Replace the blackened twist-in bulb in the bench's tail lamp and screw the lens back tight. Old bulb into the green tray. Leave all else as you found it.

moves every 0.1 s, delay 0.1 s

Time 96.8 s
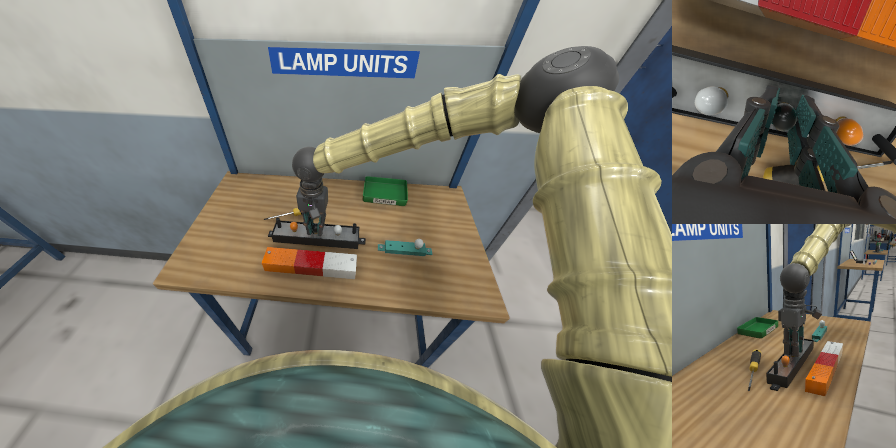C548 R482647389500600500401500514022e584534354

R500500500500501500494
R500500500500494500500
R500500500500481500500e504507501
R500500499500472500500
R500500499500468500500e505508501
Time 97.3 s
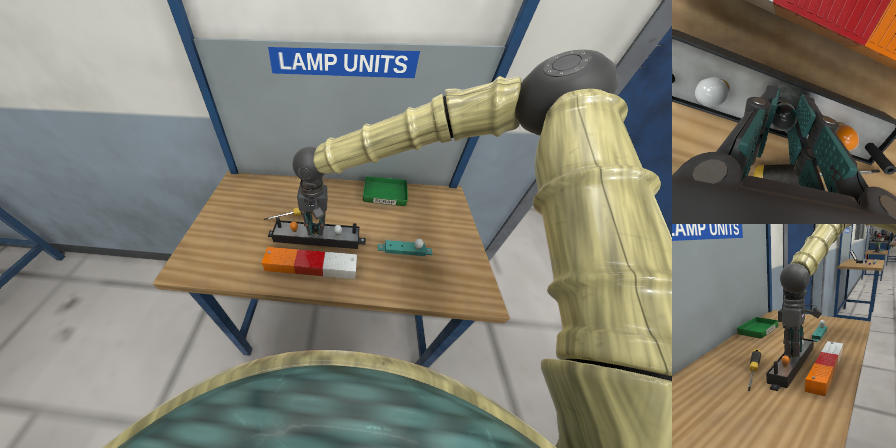C548 R482647389500600500400500490022e586535354

R500500499500467500500
R500500499500467500500e505511502
R500500499500467500500
R500500499499467500500e505508501
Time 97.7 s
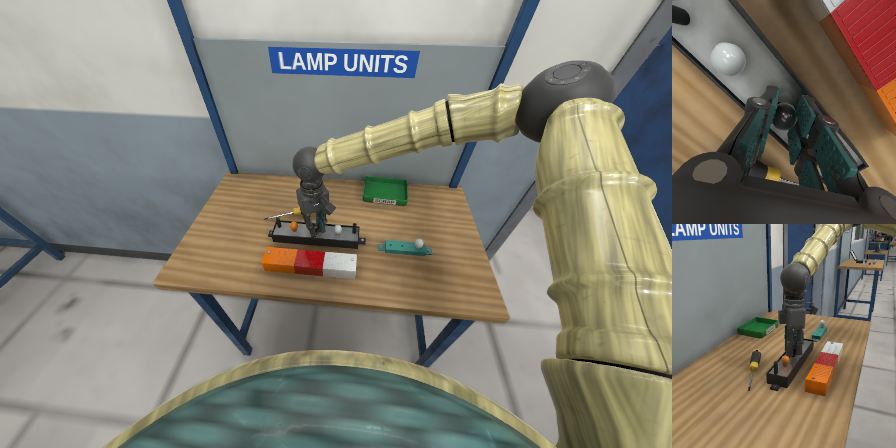C548 R483647389500600500417500444022e588539355

R500500499500467499500e504508501
R500500499500468499500
R500500499499468499500e503507501
R500501499500468499500
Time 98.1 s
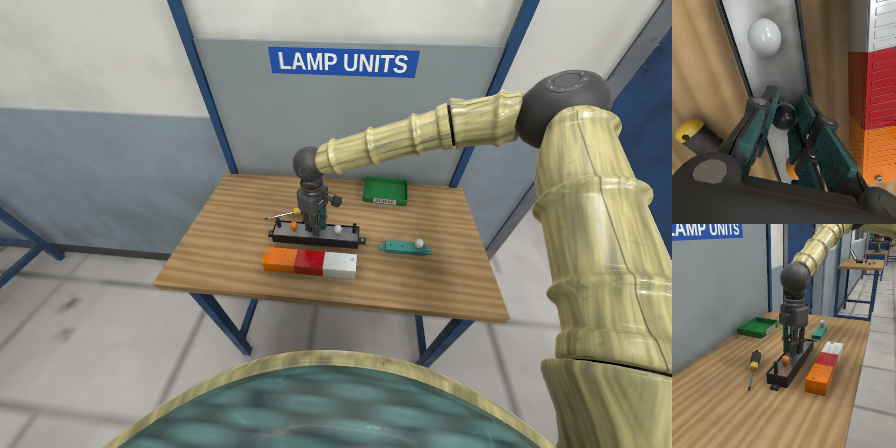C548 R483646389500600500454500411022e589542355

R500500499500469500500e503507501
R500500499500472500500
R500499499499480500500e501506501
R500496499
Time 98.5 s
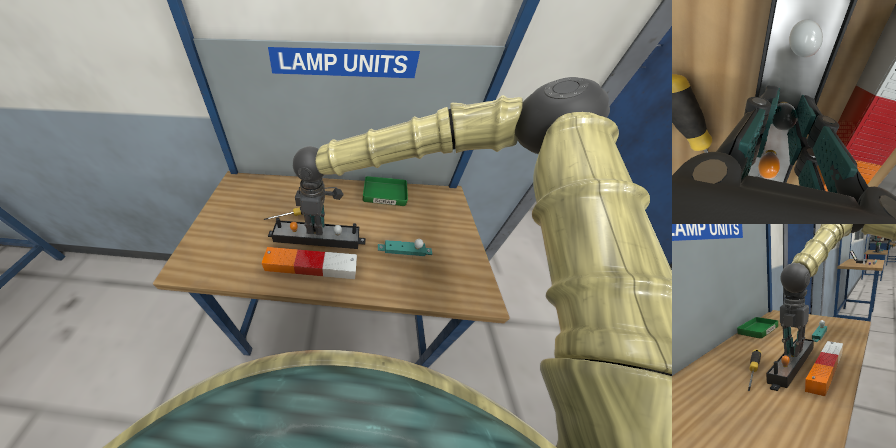C548 R483646389500600500493500400022e591544355

R500496499500498500500
R500497499
hold
hold
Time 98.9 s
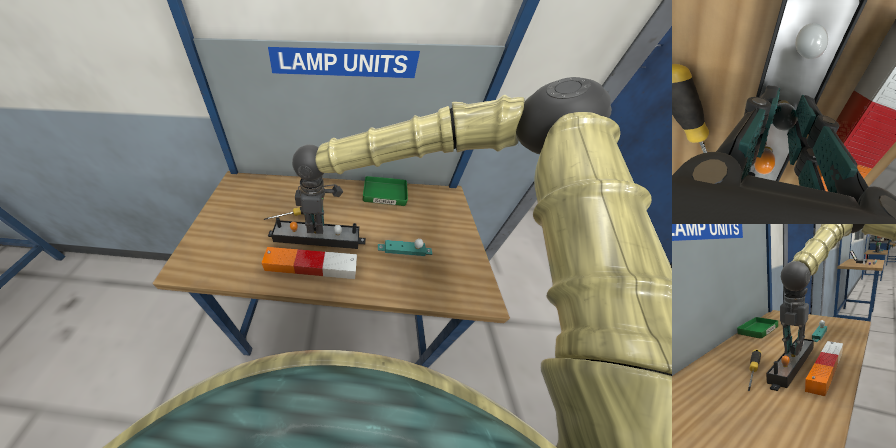C548 R483645389500600501495500400022e591544355

R500490499
R500480500e502490497
R500473500e503488496
R503472503e505487495
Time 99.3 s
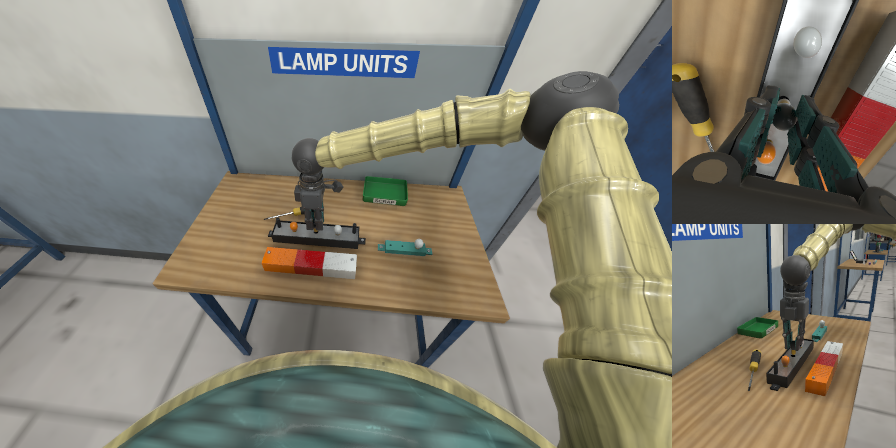C548 R483638389500600500495500400022e592540354

R515479513e512492494
R527489523e517499494
R535496530e523504493
R538499532e521506494
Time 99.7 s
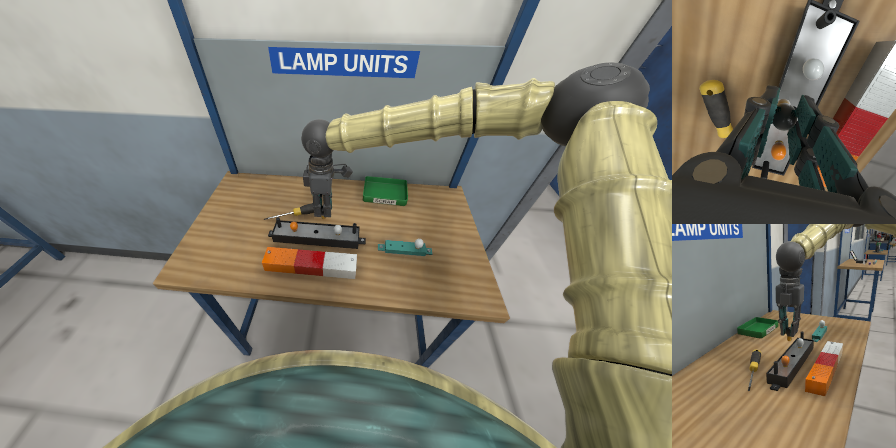C548 R493632398499600500495500400022e599539351

R539500533e520506494
R538500533e518506494
R538500532e516507495
R539500532e515506495
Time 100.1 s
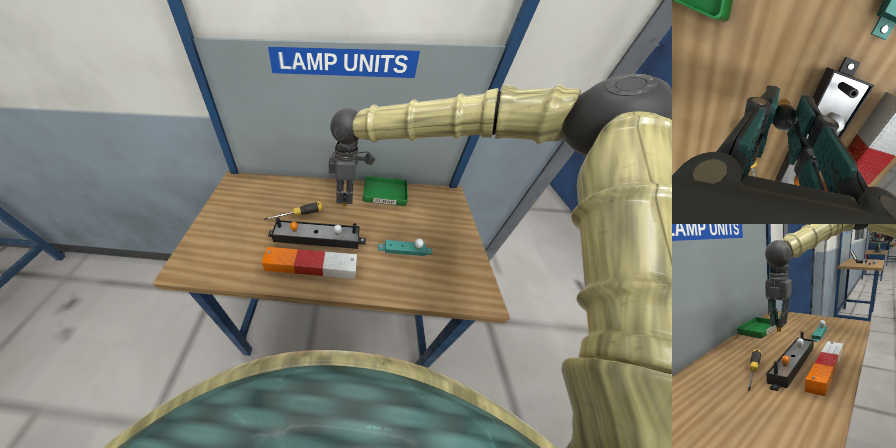C548 R510632412499600500495500400022e608542349

R539499533e513506496
R538499533e511508497
R538500532e509508498
R538500532e507507498
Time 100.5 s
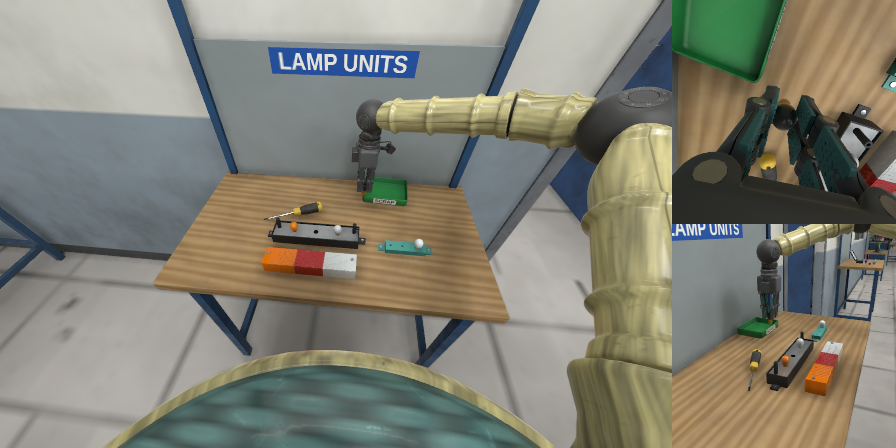C548 R525632426499600500495500400022e612544347

R538499533e505507499
R537501532e503509501
R531507527e501510502
R524514520e500513503
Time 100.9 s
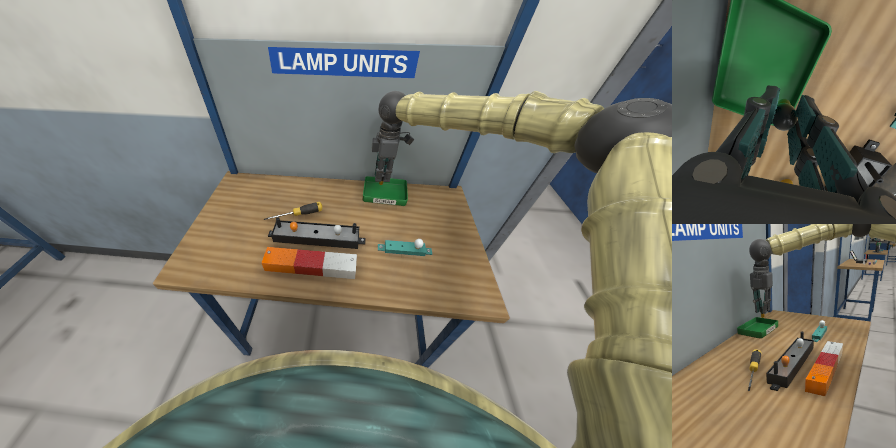C548 R543633441499600500495499400022e615549347

R513518511
R504517505
R500510501
R499503499500500499500
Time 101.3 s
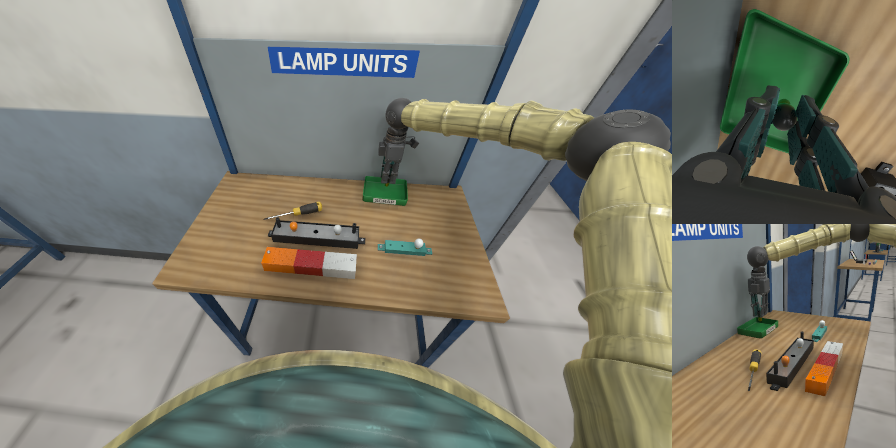C548 R547640444499600500495500400022e614553348

R500499499
hold
R500500500
hold
R499504500
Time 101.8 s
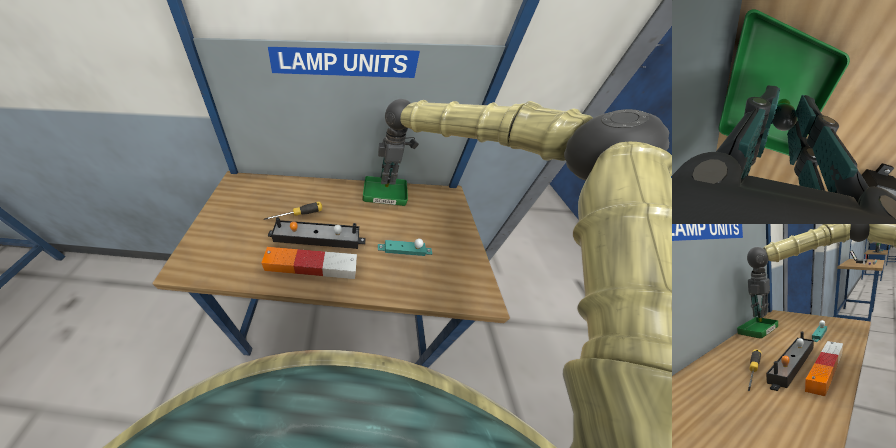C548 R547640444500600500495500400022e614553348

R499511500
R499517500
R500519500e500512502
R500516500
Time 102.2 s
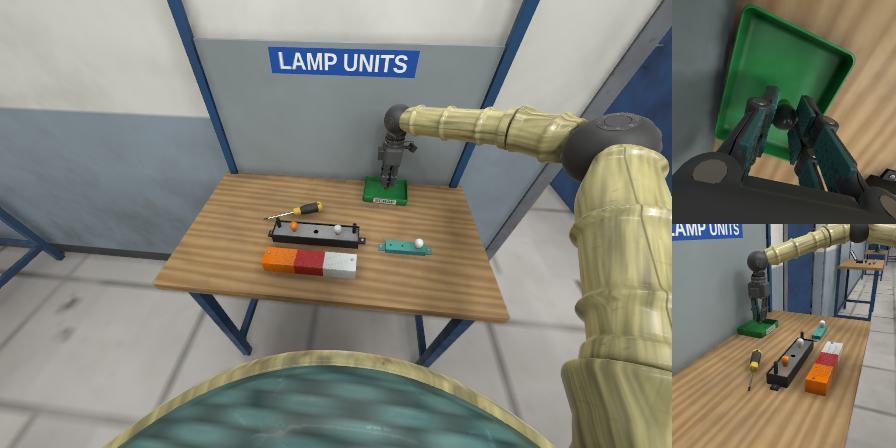C548 R546645444500600500495500400022e614557349

R500511499
R499506499500500500518
hold
R499500500
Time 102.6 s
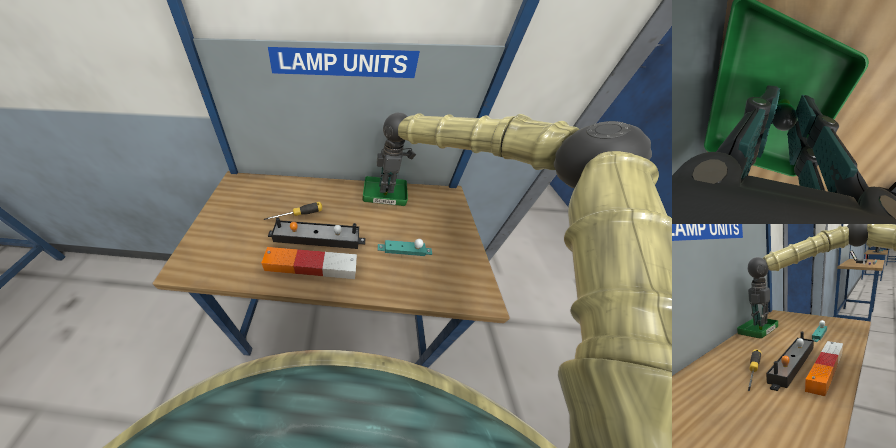C548 R546650444500600500495500400025e613558349

hold
hold
hold
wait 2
R500489500
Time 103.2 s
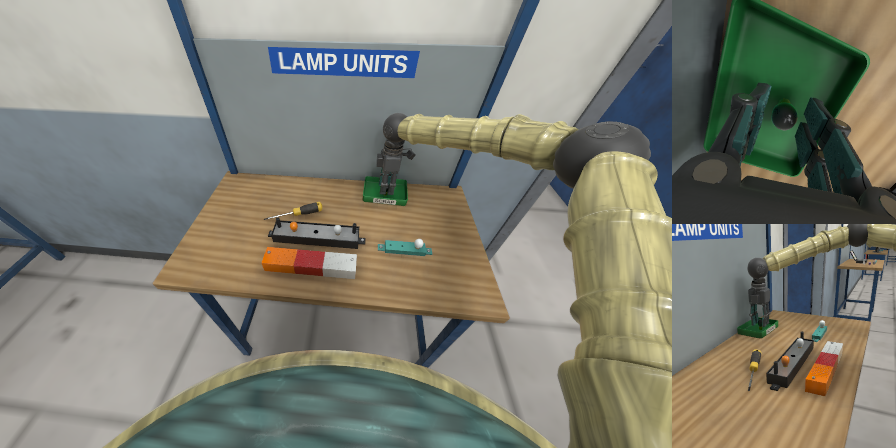C548 R546650444500600500495500400040e613558349

R500478499
R500465497e505484495
R501459493500500500522e509482492
R505467479e519480486
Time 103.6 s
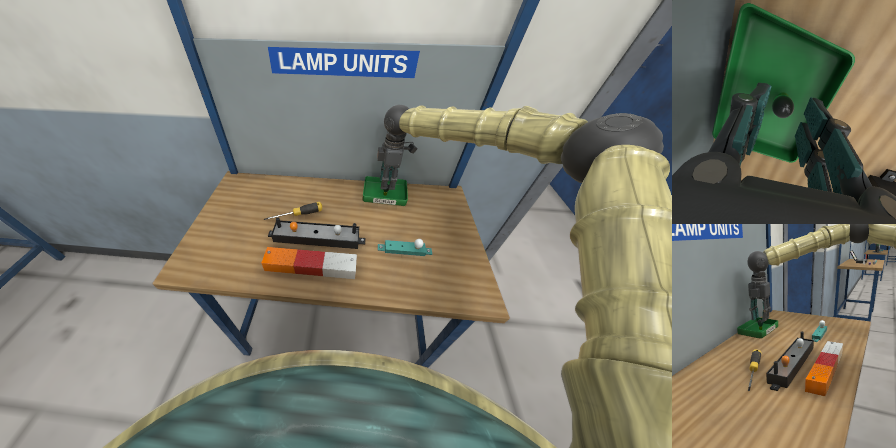C548 R547639443500600500495500400040e616551347

R508482463e530483479
R511493454e536488475
R512498450e536491474
R511501450e534492473
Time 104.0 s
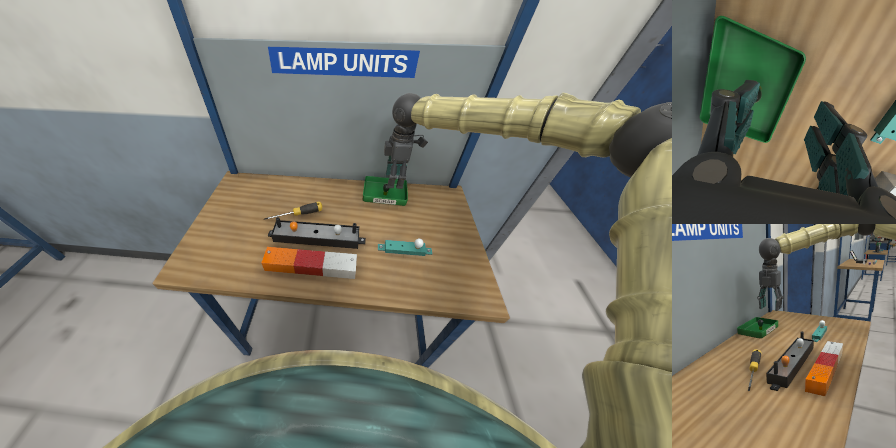C548 R551631427500600501495501400062e630545337

R511501450e532493473
R511501449e531494472
R512500449e530495471
R511502449e529498471
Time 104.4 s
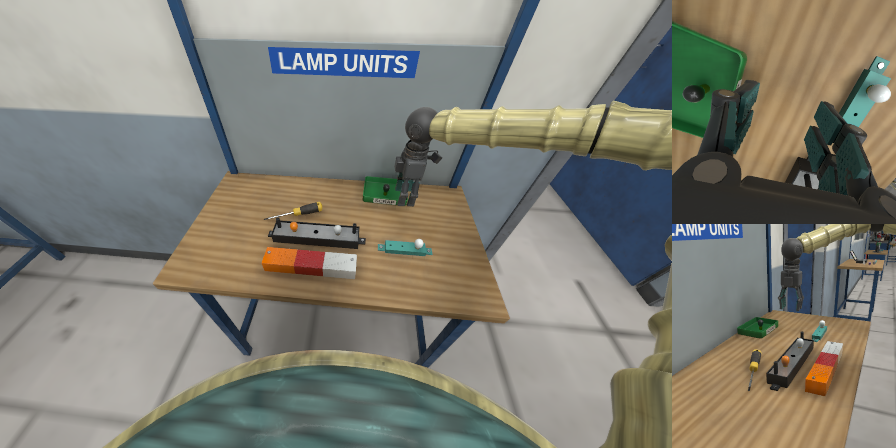C548 R556631405500600501495501400062e644542324

R511504450e528501471
R510509452e526504473
R509513456
R507514467
